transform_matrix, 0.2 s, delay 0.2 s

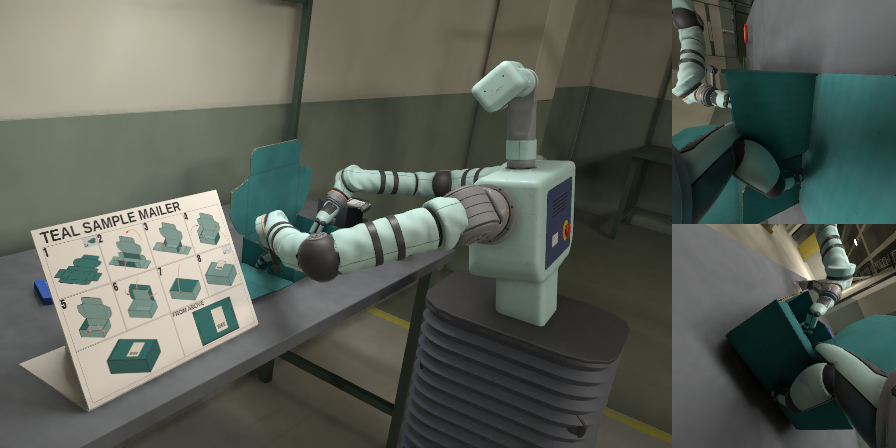R 602 -49 807, 20 5 -98, -3 100 5, 4, tips 12 34 102, 17 50 104, 3 51 105. L 614 186 797, 64 -4 -77, 9 99 3, 0, tips 15 -23 103, 17 -33 102, 4 -33 102. Base. Camera -279 1415 1441, 47 -82 -32, -84 -53 14
right matrix: -0.978 -0.032 0.204 0.602 -0.021 0.998 0.052 -0.049 -0.205 0.047 -0.978 0.807; gripper: 0.004; thumb: 0.012 0.034 0.102; index: 0.017 0.050 0.104; middle: 0.003 0.051 0.105
left matrix: -0.764 0.095 0.639 0.614 0.093 0.995 -0.036 0.186 -0.639 0.032 -0.769 0.797; gripper: 0.000; thumb: 0.015 -0.023 0.103; index: 0.017 -0.033 0.102; middle: 0.004 -0.033 0.102
base: 0.000 0.000 0.000

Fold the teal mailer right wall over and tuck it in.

right matrix: -0.980 -0.029 0.197 0.602 0.016 0.975 0.221 -0.050 -0.198 0.220 -0.955 0.810; gripper: 0.000; thumb: 0.014 0.057 0.091; index: 0.017 0.038 0.099; middle: 0.003 0.042 0.101
left matrix: -0.758 0.098 0.645 0.614 0.095 0.995 -0.039 0.186 -0.645 0.032 -0.763 0.794; thumb: 0.015 -0.044 0.096; index: 0.015 -0.022 0.095; middle: 0.005 -0.029 0.100
